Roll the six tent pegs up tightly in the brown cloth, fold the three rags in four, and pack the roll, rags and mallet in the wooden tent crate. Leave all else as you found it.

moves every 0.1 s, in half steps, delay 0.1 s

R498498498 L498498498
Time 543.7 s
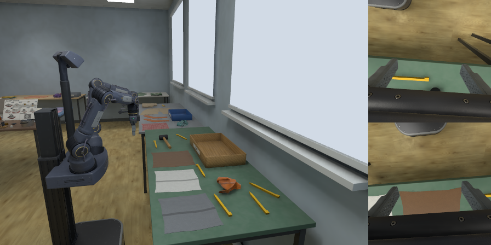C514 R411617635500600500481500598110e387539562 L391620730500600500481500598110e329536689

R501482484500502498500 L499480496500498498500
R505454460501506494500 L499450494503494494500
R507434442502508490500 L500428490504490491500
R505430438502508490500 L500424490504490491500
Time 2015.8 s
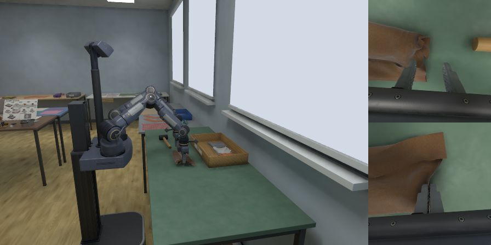C514 R500666615500600500520500402002e442557631 L487661676500600500471500596045e433552706

L506504481500484500500
L504506487500488500500
L502512490500492500500
L499516496
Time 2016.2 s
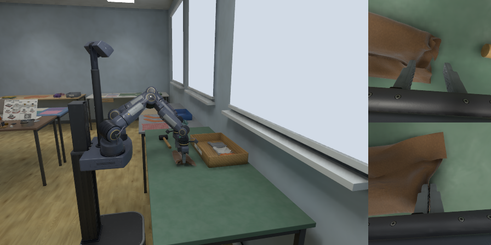C514 R500666615500600500520500402002e442557631 L488663673500600500461500592048e435554703

L498518500
L498518500e509518506
L498518500
hold
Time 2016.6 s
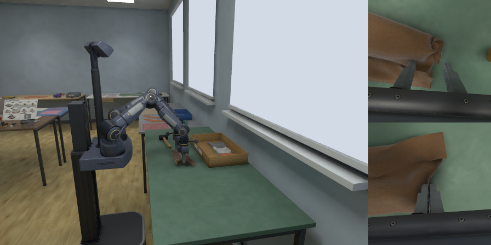C514 R500665615500600500520500402002e442557631 L488667673499600500461500592048e437556702

hold
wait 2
L498500500
L498502500
L498504500
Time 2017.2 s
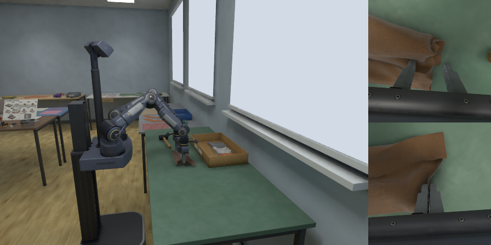C514 R500666615500600500520500402002e442557631 L488668673500600500461500592048e437557702

L498504498
L498504498500500498500
L498504498
L498504500
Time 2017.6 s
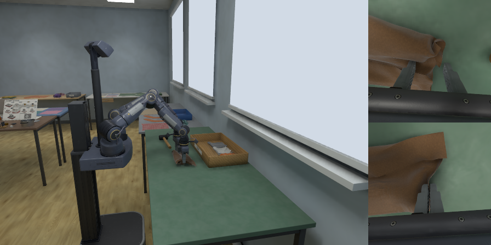C514 R500666615500600500520500402002e442557631 L488669673500600500461500592048e437558702

L498504500
L498504500
hold
hold
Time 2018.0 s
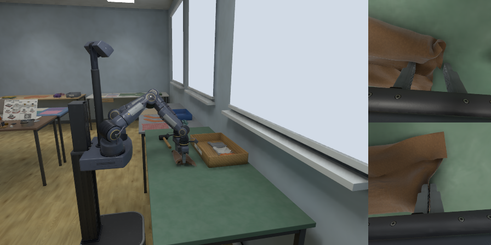C514 R500666615500600500520500402002e442557631 L488670673500600500461500592048e438558702

hold
L498500500
L498502500
hold
L498502500
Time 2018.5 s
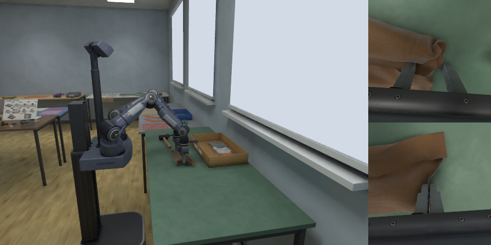C514 R500666615500600500520500402002e442557631 L488670673500600500461500592048e438558702

L498502500
L498502500500500500496
L498502500
hold
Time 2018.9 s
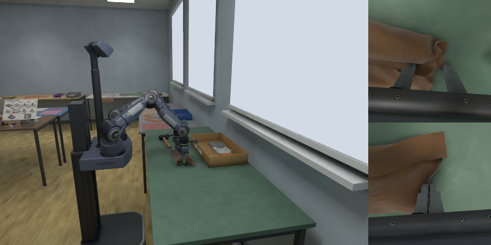C514 R500666615500600500520500402002e442557631 L488670673500600500461500592048e438558702

L498504500
hold
hold
L498502502502500500496
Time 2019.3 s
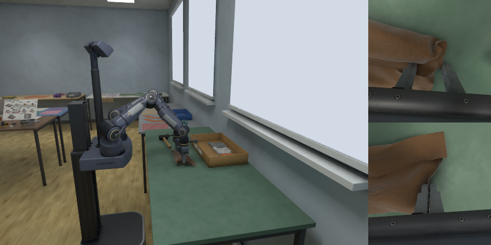C514 R500666615500600500520500402002e442557631 L488670672501600499461501592044e438559702

L498502500
L498502498502500500494
hold
L498504498
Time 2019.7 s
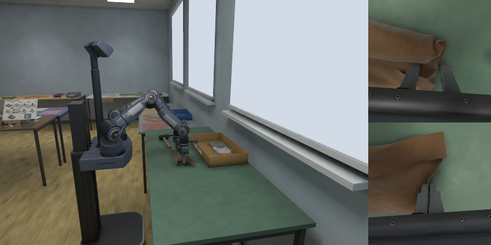C514 R500666615500600500520500402002e442557631 L488670672500600500461500592034e438559702

L499504496500500500497
L499502494500500500492
hold
L497504495
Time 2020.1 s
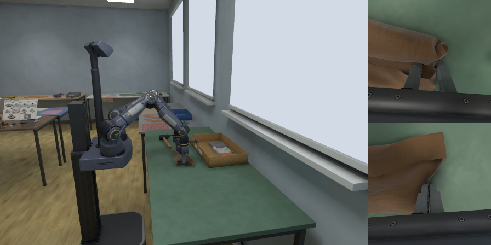C514 R500666615500600500520500402002e442557631 L489670671501600499461501592026e438559702

L499504496502500500497
L499502494502500500492
hold
L497504495
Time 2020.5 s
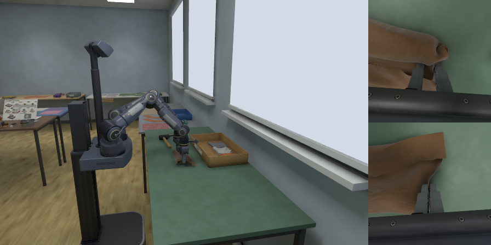C514 R500666615500600500520500402002e442557631 L489670671500600500461500592018e439559701

L497504495500500500497
L499504494500500500492
hold
L499504496
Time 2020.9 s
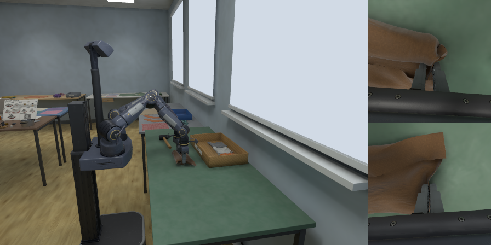C514 R500666615500600500520500402002e442557631 L489670670501600500461500592011e439559700

L499504494500500500497
hold
L497504493500500500497
L497504493
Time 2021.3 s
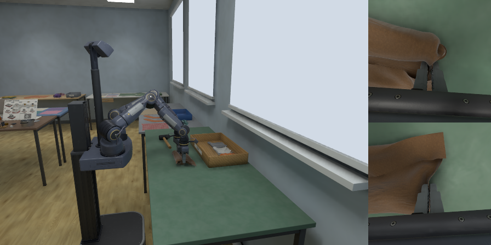C514 R500666615500600500520500402002e442557631 L490670669501600500461500592003e439559700

L497504493
L499504494
L499504494
L499502494
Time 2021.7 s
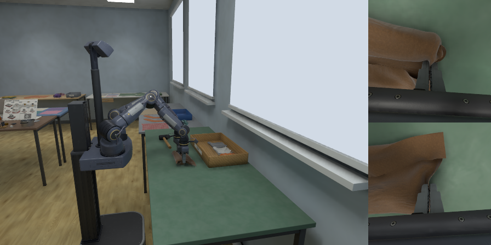C514 R500666615500600500520500402002e442557631 L490670668501600500461500592003e439559699

L497504493
hold
hold
L496502497500498500497
hold
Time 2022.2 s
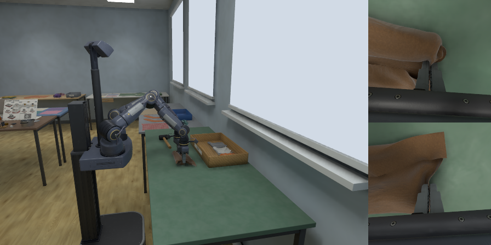C514 R500666615500600500520500402002e442557631 L490670668501600500461500592003e439560699

hold
hold
hold
hold
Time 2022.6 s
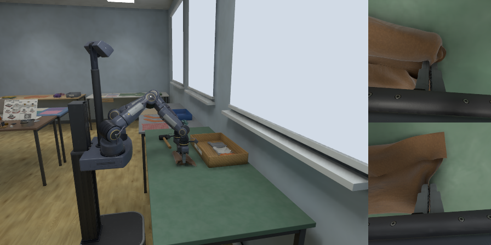C514 R500666615500600500520500402002e442557631 L490670668501600500460500592003e439559699

hold
L498496498
L498492498
L498488498
L496488497
L496486499
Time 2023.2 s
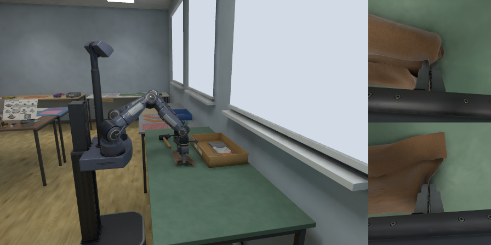C514 R500666615500600500520500402002e442557631 L490669668501600500460500592003e439559699

L498486500
L500486500
L500486500
hold
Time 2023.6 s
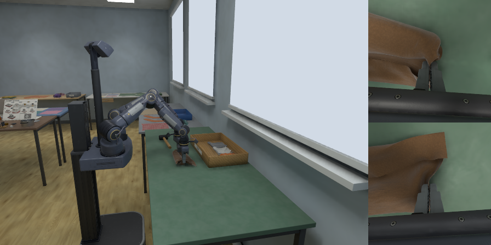C514 R500666615500600500520500402002e442557631 L490666668500600500460500592003e438557699

hold
hold
hold
R496494499 L496494497
R496490499 L494490497
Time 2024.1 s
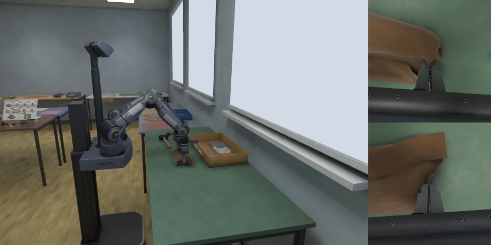C514 R500665615500600500520500402002e442557631 L490666668501600500460500592003e438557699

R494488499 L494488499
R494490499 L494488499
R494490499 L496488499
R496490499 L496490497
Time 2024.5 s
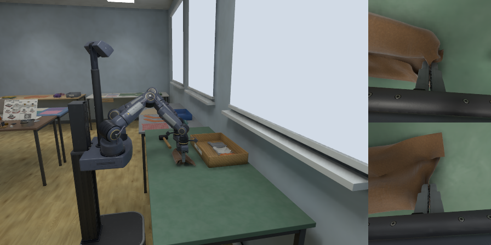C514 R500664615500600500521500402002e441556631 L489664667501600500460500592003e437555699

R494488499 L492490497
R492488497 L490490498
R491488496 L492488499
R490490498 L492488499
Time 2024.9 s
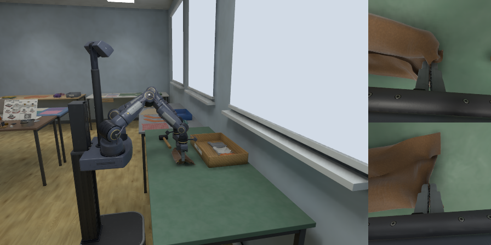C514 R499661614500600500520500402002e439554631 L488662667501600500460500592003e436553699

R490490498 L491488496
R492490499 L491488496
R492488499 L491490496
R490488498 L490490498
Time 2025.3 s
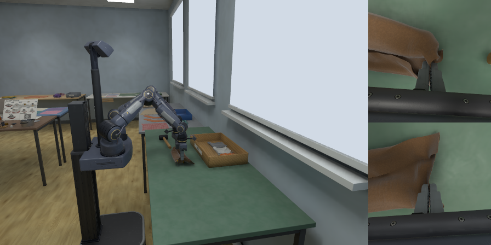C514 R497660614500600500520500402002e438552631 L487660667501600500460500592003e435552699

R488490498 L490490498
R488490498 L491488496
R490490498 L491490496
R490490498 L490490498
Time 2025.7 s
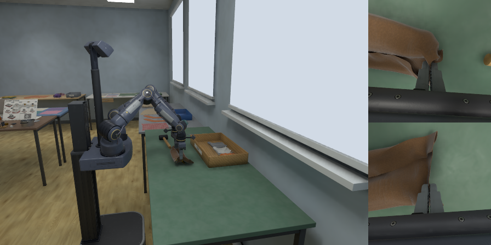C514 R495658614500600500520500402002e436550631 L485658666501600500460500592003e433550699

L492494499
hold
hold
hold
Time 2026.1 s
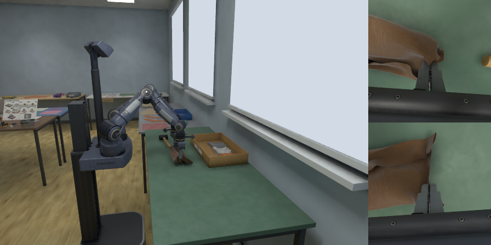C514 R494657614500600500521500402002e435549631 L484657666501600500460500592003e433549699

R498498500
hold
hold
hold
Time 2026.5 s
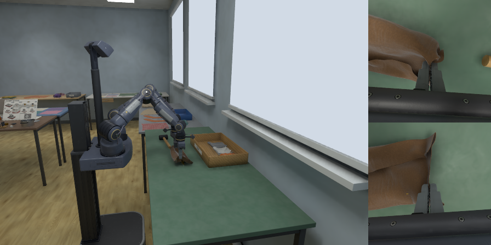C514 R494657614500600500520500402002e435549631 L484657666501600500460500592003e433549699

hold
hold
hold
hold
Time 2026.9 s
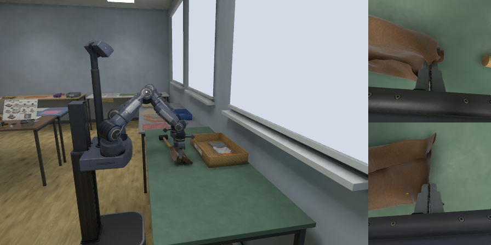C514 R494657614500600500520500402002e435549631 L484657666501600500460500592003e433549699

R496494499 L496494499
R494490499 L494490499
R492488499 L492488497
R492488497 L492488497
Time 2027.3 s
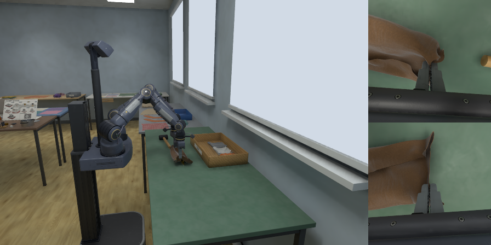C514 R494656614500600500520500402002e435549631 L483656666501600500460500592003e432548700

R492488497 L492488499
R492490499 L492488499
R494490499 L494488499
R496488499 L496488499
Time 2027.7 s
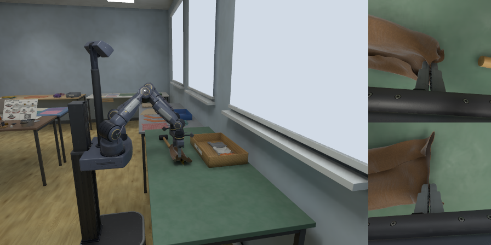C514 R493654614500600500520500402002e433547630 L482654665501600500460500592003e431546700

R496488499 L496490497
R496488499 L496490497
R496488499 L496488499
R496488499 L496488499
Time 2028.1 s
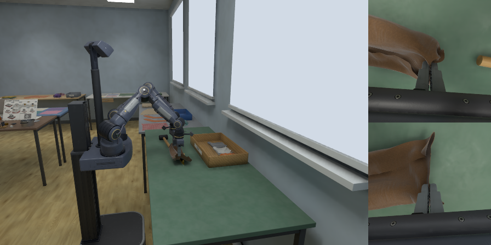C514 R492652613500600500521500402002e432546630 L482652665501600500460500592003e430545700

R496488499 L496488499
R498490500 L496488499
R498490500 L498488500
R498488498 L498488498
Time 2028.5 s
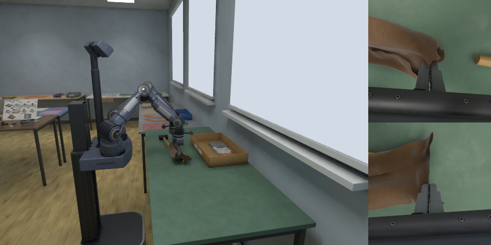C514 R492650614500600500520500402002e431545630 L481650665501600500460500592003e429544700

R498488498 L498488498
R498490500 L498490500
L498494500
R498496500
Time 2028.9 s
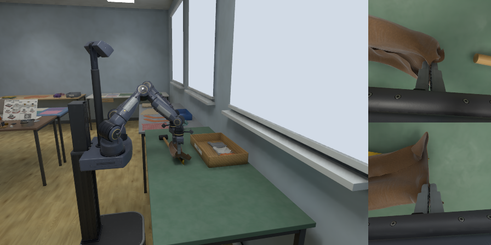C514 R492648613500600500520500402002e430544630 L481648665501600500460500592003e428543700

hold
hold
hold
hold
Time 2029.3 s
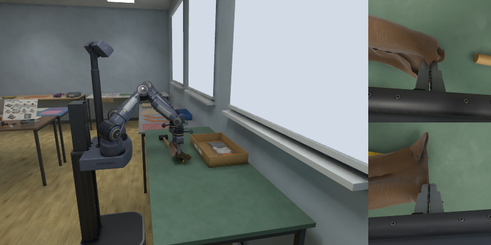C514 R492647613500600500520500402002e430543630 L481648665501600500460500592003e428543700

hold
hold
hold
hold
R494498509 L494496509
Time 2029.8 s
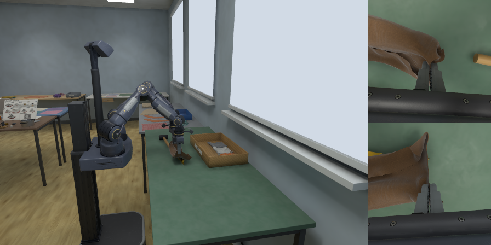C514 R492647613500600500520500402002e430543630 L481648665501600500460500592003e428543700

R490496521 L490496521
R487496526 L489496526
R489496526 L489496526
R489496524 L489496524
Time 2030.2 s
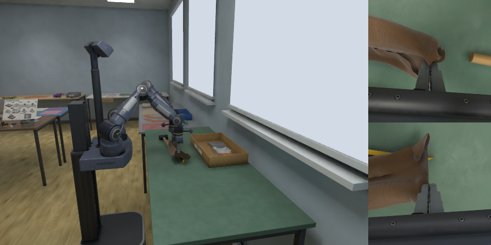C514 R491647617500600500521500402002e428543631 L480647669501600500460500592003e426542702

R489496524 L489496524
R489496524 L489496524e492500521
R489496524 L489496524
R489496524 L489496524
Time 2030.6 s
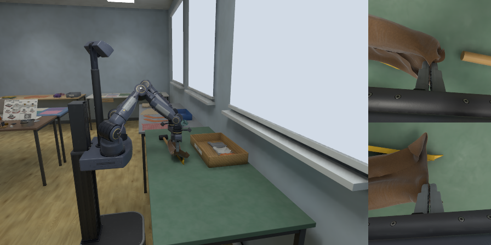C514 R489647622500600500520500402002e425544634 L478647674501600500460500592003e424541706

R490496523 L489496524
R489496524 L487496524
R490496523 L490496523
R494496513 L494496513
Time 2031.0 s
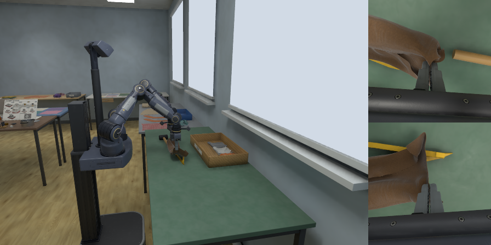C514 R487646628500600500520500402002e422544636 L476646680501600500460500592003e421540709

hold
hold
L498498498
hold
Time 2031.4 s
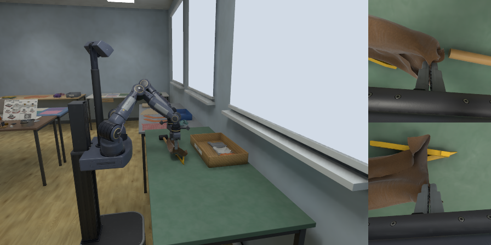C514 R486646630500600500520500402002e421544637 L476646682501600500460500592003e420539710

hold
hold
hold
hold
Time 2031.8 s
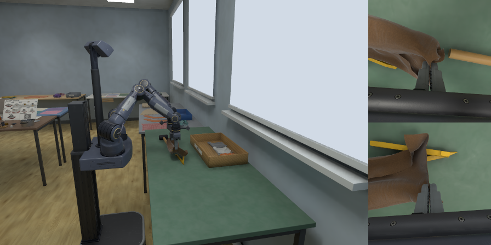C514 R486646630500600500520500402002e421544637 L476646682501600500460500592003e420539710

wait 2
R498500487 L498500487
R498502477 L498502477
R499504471 L499502471
R500504469 L500502469
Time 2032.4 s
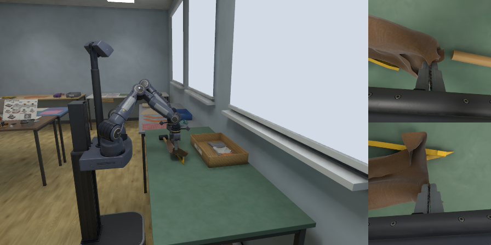C514 R486646627500600500520500402002e422543636 L476647679500600500460500592003e421539709

R499504471 L499502471
R499504471 L499504473
R499506473 L501506474
R499508473 L501508474
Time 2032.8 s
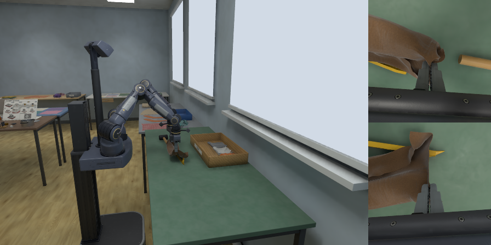C514 R486648621500600500520500402002e424543634 L476648673500600500460500592003e423540706

R499508473 L501508474
R499508473 L499510473
R499510473 L499510473
R500510476 L498510475
